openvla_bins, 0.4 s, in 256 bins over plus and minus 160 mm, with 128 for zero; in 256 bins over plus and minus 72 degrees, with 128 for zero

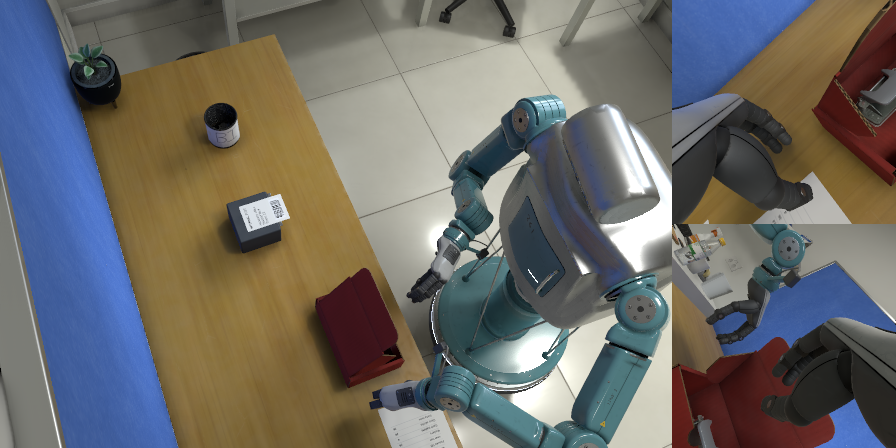R 182 156 1488, -66 64 39, -18 37 -91, 24, tips 15 27 124, 21 66 126, 4 66 125. L 132 379 1450, 3 26 96, 97 -23 3, 49, tips 15 -15 124, 21 -79 125, 4 -79 126. Base. Camera 1600, 6 -42 -90

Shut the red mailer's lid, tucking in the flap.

134 154 93 112 149 126 63 128 128 128 128 128 128 128 128 128 97 133 125 172 137 85 168 128 132 128 128 124 128 128 124 128 128 128 128
